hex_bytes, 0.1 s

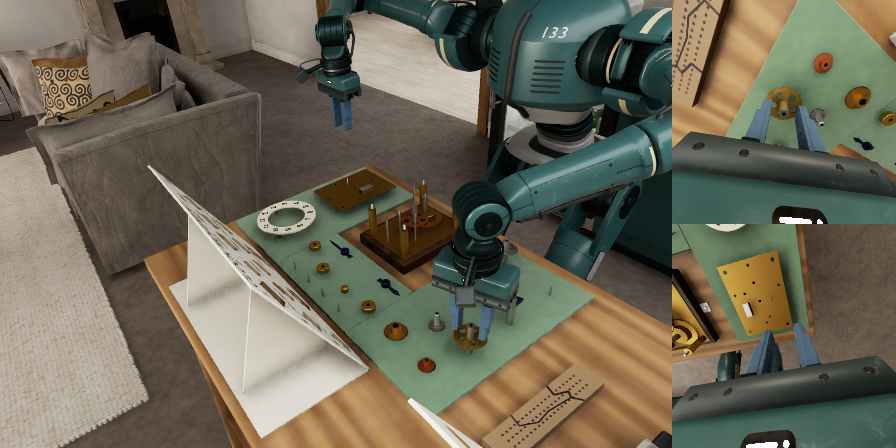R -30 452 1089, 1 100 0, -56 0 83, 28. L 150 562 525, 0 100 0, -81 0 58, 32. Base. Camera 621, -6 56 83, 99 10 0

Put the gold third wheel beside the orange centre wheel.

800800800800800800BF3800800800800800800FCD800800800
